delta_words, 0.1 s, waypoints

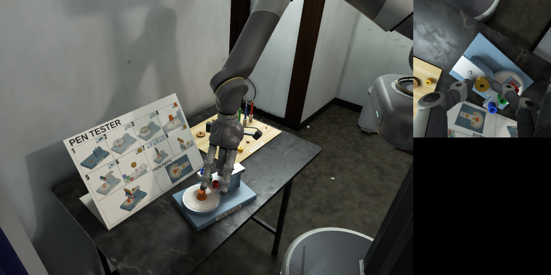R 58 615 733, 0 100 0, -34 0 -94, 34, tips 0 -30 176, 30 124 157, 0 28 178, -30 125 157. Base. Camera 745, 0 57 82, 100 1 0

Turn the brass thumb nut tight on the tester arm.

R down 1 away 1 ccw 22 close 10t500506500i500500500m500495500r500500500 B500500500
